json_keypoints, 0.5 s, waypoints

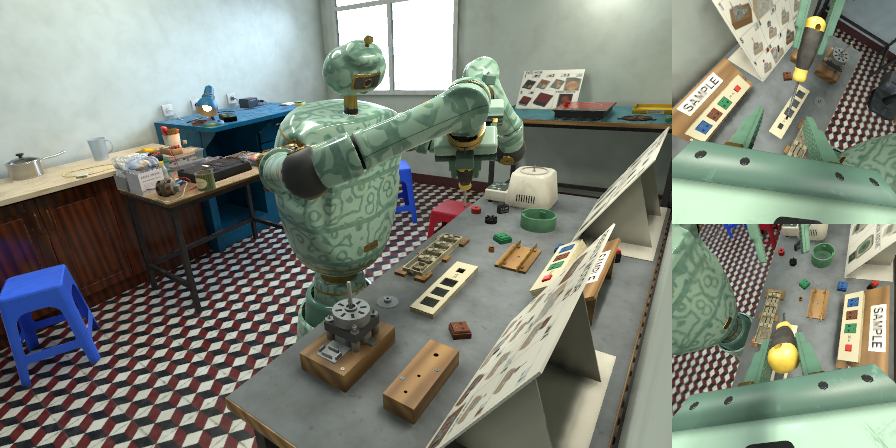R 491 -45 315, -33 58 -75, 85 52 2, 32. L 437 93 325, 33 -58 -75, -87 -50 0, 56. Base. Camera 954 -807 581, -70 60 -39, 67 73 -8
{"right": {"points": [530.7, -114.6, 404.1, 468.6, -58.8, 314.0, 513.4, -31.7, 315.2]}, "left": {"points": [396.8, 161.9, 414.9, 403.7, 73.9, 325.2, 469.5, 111.5, 325.4]}, "base": [0.0, 0.0, 0.000]}

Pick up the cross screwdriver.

{"right": {"points": [487.2, -194.9, 429.1, 443.3, -161.1, 320.5, 477.7, -136.4, 322.6]}, "left": {"points": [397.0, 161.0, 415.5, 403.5, 73.1, 325.7, 469.5, 110.5, 325.8]}}
